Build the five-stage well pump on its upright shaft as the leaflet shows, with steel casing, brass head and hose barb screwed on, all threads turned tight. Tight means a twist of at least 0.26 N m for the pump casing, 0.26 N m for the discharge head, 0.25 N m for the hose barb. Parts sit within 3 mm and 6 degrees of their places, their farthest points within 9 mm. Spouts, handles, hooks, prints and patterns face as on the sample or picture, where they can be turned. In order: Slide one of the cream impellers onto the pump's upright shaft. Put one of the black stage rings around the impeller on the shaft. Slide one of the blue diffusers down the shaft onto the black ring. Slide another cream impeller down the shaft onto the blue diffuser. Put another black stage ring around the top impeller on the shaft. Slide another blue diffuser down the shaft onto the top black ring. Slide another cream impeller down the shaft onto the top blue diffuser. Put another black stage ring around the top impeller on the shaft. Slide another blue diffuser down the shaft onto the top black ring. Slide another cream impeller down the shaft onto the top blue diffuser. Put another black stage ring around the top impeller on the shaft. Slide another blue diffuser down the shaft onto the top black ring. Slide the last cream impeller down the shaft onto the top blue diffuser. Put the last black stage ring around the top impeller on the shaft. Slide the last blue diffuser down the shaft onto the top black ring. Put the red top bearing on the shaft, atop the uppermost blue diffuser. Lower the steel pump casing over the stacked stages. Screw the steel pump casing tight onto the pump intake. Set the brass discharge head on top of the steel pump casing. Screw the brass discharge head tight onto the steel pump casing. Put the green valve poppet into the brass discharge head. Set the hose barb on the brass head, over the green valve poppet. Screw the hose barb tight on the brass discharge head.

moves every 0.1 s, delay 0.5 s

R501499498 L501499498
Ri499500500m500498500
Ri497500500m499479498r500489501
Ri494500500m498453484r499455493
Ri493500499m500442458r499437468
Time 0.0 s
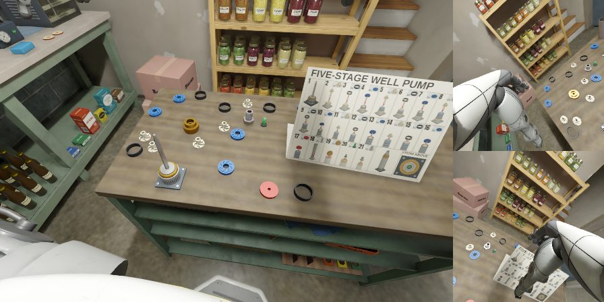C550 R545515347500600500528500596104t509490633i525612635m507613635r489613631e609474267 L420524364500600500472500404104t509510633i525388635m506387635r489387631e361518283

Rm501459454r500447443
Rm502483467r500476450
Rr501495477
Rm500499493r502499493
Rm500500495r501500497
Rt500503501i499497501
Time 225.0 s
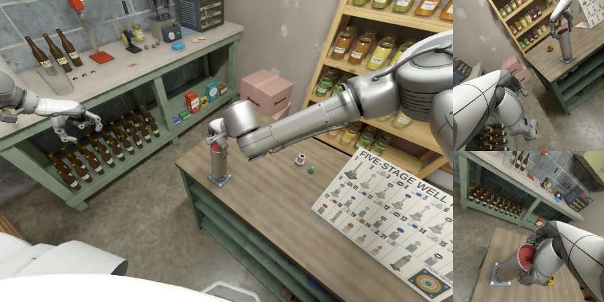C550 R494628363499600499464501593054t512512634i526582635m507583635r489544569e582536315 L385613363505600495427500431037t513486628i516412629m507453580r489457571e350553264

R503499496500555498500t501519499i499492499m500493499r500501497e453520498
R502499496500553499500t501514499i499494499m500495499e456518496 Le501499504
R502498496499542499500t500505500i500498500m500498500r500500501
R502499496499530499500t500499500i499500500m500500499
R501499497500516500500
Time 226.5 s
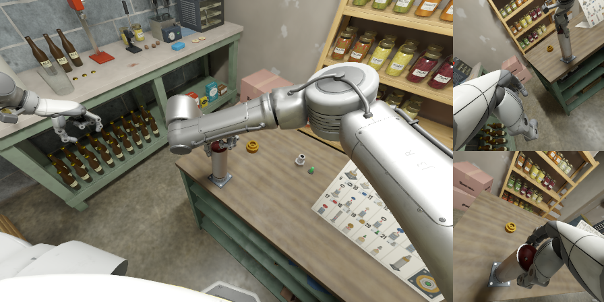C550 R496629362500600500585500553066t511506634i526588636m507588635r489544566e550549317 L386614363505600494427500431037t513486628i516412629m507453580r489457571e351553264

R499497499499444501500e535491494
R499499498500444501500t500501500e526488494 Le501502503
R499498498500446502500t500502500i500499500m500498500
R500499498500456502500t500501500i500496500m500495500
R500497498500468502500
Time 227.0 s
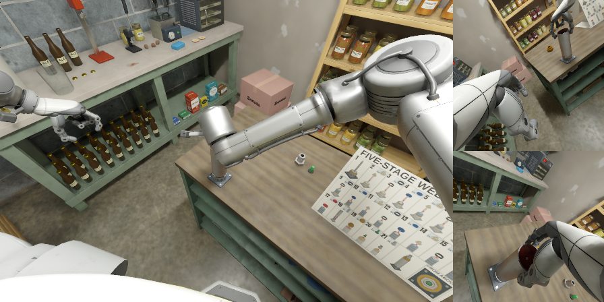C550 R494628363501600500499500600066t512509634i526591636m507591635r489543571e571540317 L385612363505600495427500431037t513486628i516412629m507453580r489457571e351553264

R500497499500483501500i500495500m500495500
R500497500500495501500i500495500m500495500
R501499499500501501500i500495500m500495500
R502499499500504500500t500501500i500495500m500495500
R501499499500512500500i500494500m499500500e504510501
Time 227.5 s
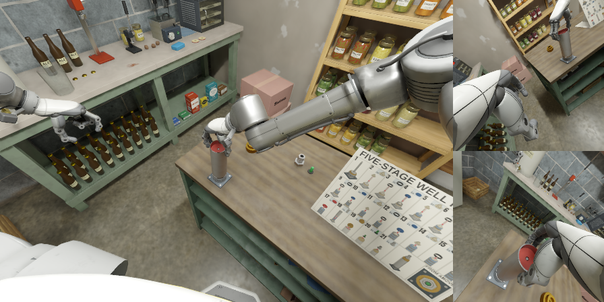C550 R493629362501600500421501561062t512510634i526589636m507588635r489543571e581531315 L385613363505600495427500431037t513486628i516412629m507453580r489457571e350553264

R501500499500522500500i500498500
R502500499500537500500t500508500i499498499m500497499r500500499e508529502
R503499499500549500500t501515499i499495499m500494499r500500497
R503499499500554500500t501518498i499492498m500492498e479520506
R503499499501555500500t501516499i499491499r500500497
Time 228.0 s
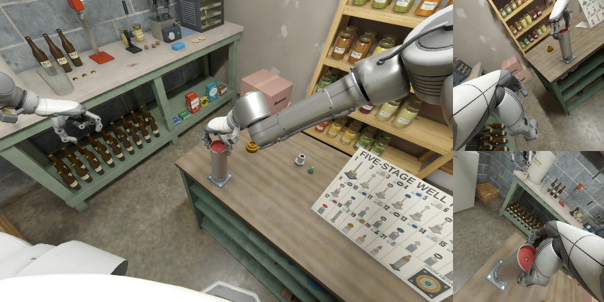C550 R493628363500600500418500557057t512509634i526582636m507583635r489543571e579528315 L385613363505600495427500431037t513486628i516412629m507453580r489457571e351553264

R503499499501555499500t501517499i498489499m500490498r500500497e459510507
R503499498500555499500t501517498r500500497
R503499497500555498500t501517498i498490498m500491498r500500497e450514504
R503499497500555498500t501518498r500501497
R502499496500555499500t501518498i499491498m500492498r500501497e453517498
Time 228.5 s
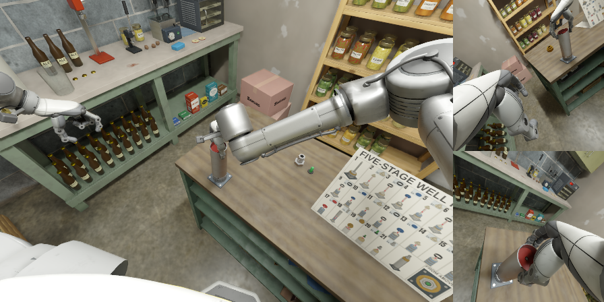C550 R494628363499600499483501599054t512512634i527582635m507582635r489543569e580540316 L385613363505600495427500431037t513486628i516412629m507453580r489457571e351553264

R502499496500554499500t501514499i499494499m500494499r500500498
R501499496499543499500t500505500i500498500m500498500r500499501e461512495
R501499496499529499500t500499500i500501500m500501500r500499502e468500496
R501499496500515499500e480496497
Ri499501500m500501500
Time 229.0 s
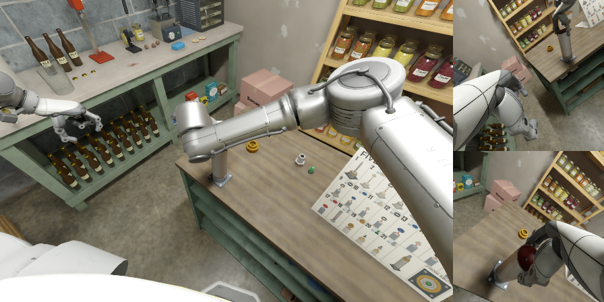C550 R496628363499600500575501566054t512511634i526580635m507581635r489544564e559547318 L386613363505600495427500431037t513486628i516412629m507453580r489457571e351553264

Rt500499500i499501500m500501500
Rt500497500i499503500m500503500
Rt499495500i499507500m500507500r500500502
Rt500497500i500509500m500508500r500500504
R501499499500501500500t500501500i500506500r500500505
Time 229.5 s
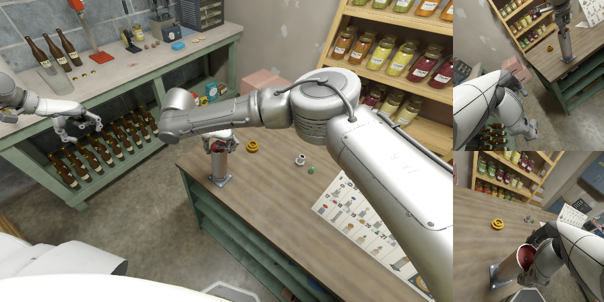C550 R496629362500600500599500513057t512509634i527582636m507582635r489543565e544551316 L386613363505600494427500431037t513486628i516412629m507453580r489457571e351553264

R501499499500499500500t501503500r500500504
R501499500501487500500t501504500
R501498500501473501500t501504500r500500502
R501498500500459501500e526485504
R501499500500450500500
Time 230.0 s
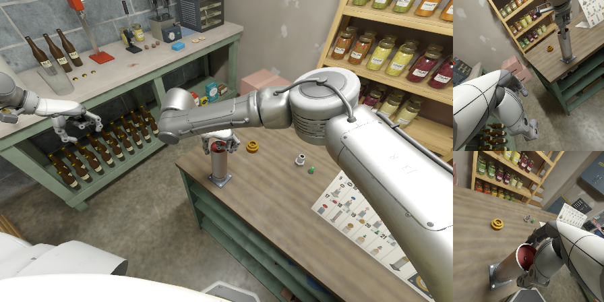C550 R496629362500600500599500514069t511505634i526591636m507590635r489543567e543551316 L386613363505600495427500431037t513486628i516412629m507453580r489457571e351553264

R500499500500446500500e536482502
R499499499500445501500
R499499499500444501500e543485498
R500499499500444501500t500502500
R499499499500445501500e539493495
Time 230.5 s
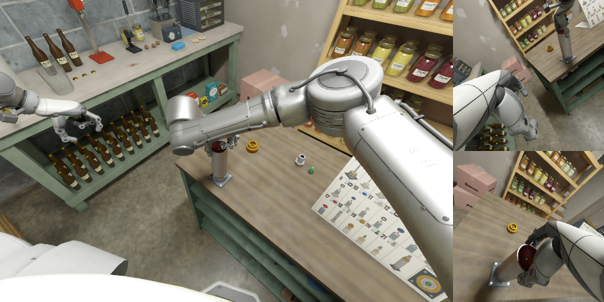C550 R496629363500600500583500556066t512509634i526592636m507591635r489543571e551547317 L386613363505600494427500431037t513486628i516412629m507453580r489457571e351553264

R499499498500445501500
R499499498499445501500e523486494
R500499498499448502500i500498500m500497500
R500497499500458502500i500496500m500495500
R500497499500471502500i500496500m500495500
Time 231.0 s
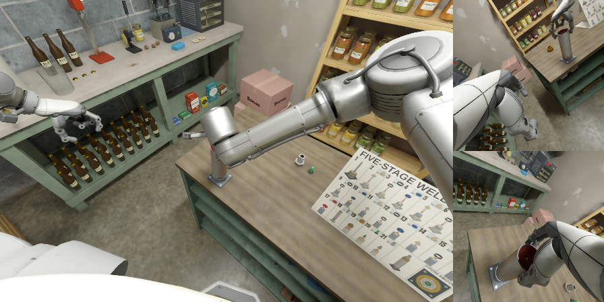C550 R494629363501600500495500600065t512510634i526592636m507591635r489543572e572538317 L385613363505600495427500431037t513486628i516412629m507453580r489457571e351553264

R500498499i500495500m500495500
R500498500i500495500m500495500
R501498500500502500500i500495500m500495500
R501499499500505500500t500501500i500495500m500495500
R501499499500514500500i500494500m500500499e506512501
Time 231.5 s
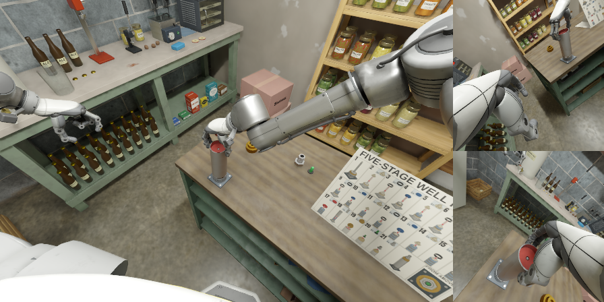C550 R493629362501600500419501558061t512511634i526589636m507588635r489543572e580529315 L385613363505600495427500431037t513486628i516412629m507453580r489457571e351553264

R502499499500525500500t500502500i500499499m500499499
R503500499500540500500t501509500i499497499m500496499r500500499e507526502
R503499499500550500500t501515499i499495499m500492499r500500497
R503499499501555500500t501517499i499491499m499490498e475518507
R502499499501555499500t501516499r500500497 Le500499502
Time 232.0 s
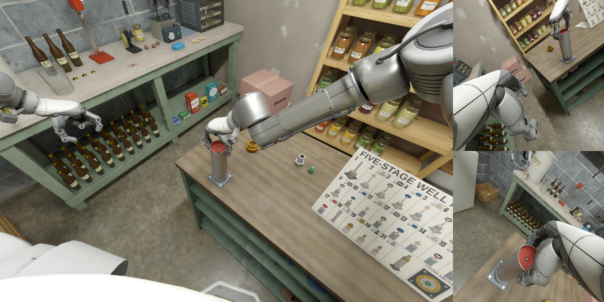C550 R493629362500600500418500558057t512510634i526582636m507583636r489543572e579527315 L385613363505600495427500431037t513486628i516412629m507453580r489457571e351553264

R503499499501555499500t501516499i498490499m499490498r500500497e457511506
R503499498500555499500t501517498r500500497
R503499498500556498500t501517498m500491498r500500497e452514504
R503499497500556498500t501518498r500501497
R503499496500555499500t501518498r500501497e453518498
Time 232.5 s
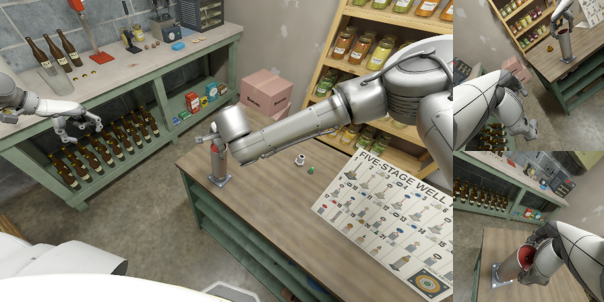C550 R494630363499600499487501599054t512512634i527582635m507583635r489543569e579539316 L385614363505600495427500431037t513486628i516412629m507453580r489457571e351554264

R502499495500551499500t501512499i499495499m500495499r500500499e457519496
R502499495500540499500t500503500i500499500m500499500r500499501e465516496
R501499496500527499500t500499500i500501500m500501500r500499502
R501499497500514500500
R501499497500501500500i500501500m500501500
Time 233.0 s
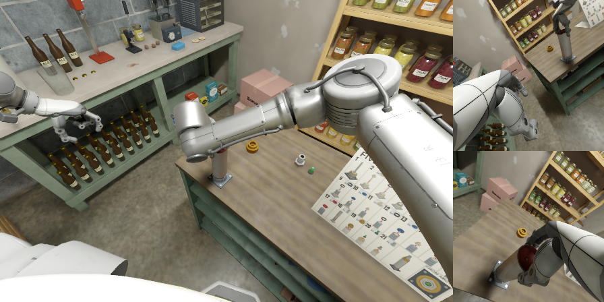C550 R495629363499600500578501562054t512511634i526580636m507581635r489544564e557546318 L386614363505600494427500431037t513486628i516412629m507453580r489457571e351552264

R501499498500487500500t500499500i499501500m500501500
R501499500500473500500t499496500i499504500m500504500
R501499501500458500500t499495500i499509500m500508500r500500503e524485504
R501499501500449500500t500498500r500500504
R500498500500445501500t500502500r500500505e537480502
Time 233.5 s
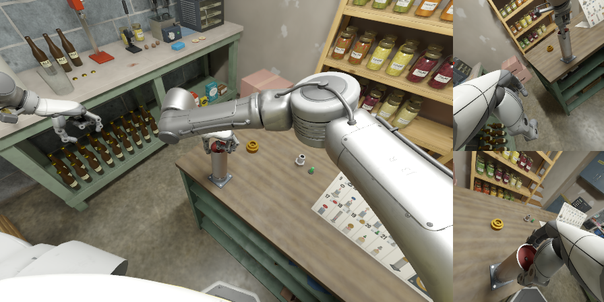C550 R496629362499600500599501512057t512509634i526582636m507583636r489543565e544552316 L386613363505600494427500431037t513486628i516412629m507453580r489457571e351553264

R499499499500445501500t501504500
R499498499500445501500t501504500
R498499499500444501500t501503500r500500501e543490496
R499499498500444501500i501500500
R499499498500445501500e533490494
